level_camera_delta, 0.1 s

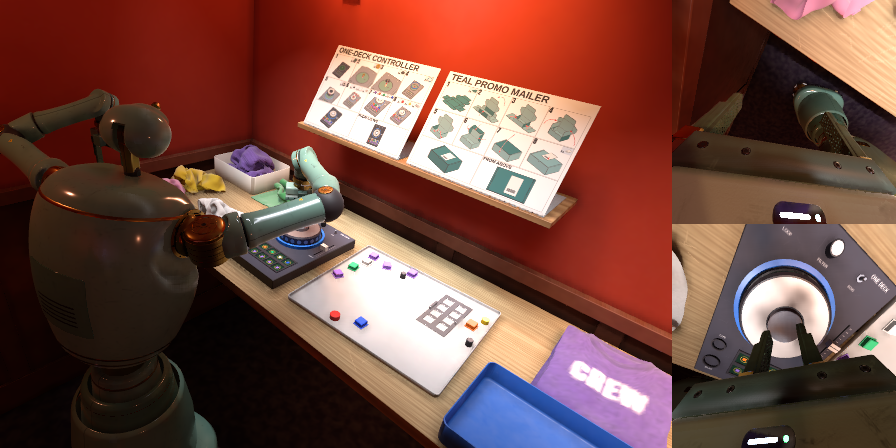R -43 710 1285, 0 100 0, 100 0 6, 34. L -706 627 1383, -1 100 0, 90 1 -43, 110. Base. Camera 826, 5 49 87, 99 -11 0

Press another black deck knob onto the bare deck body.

R499498500500503500500 L500500500 B500500500
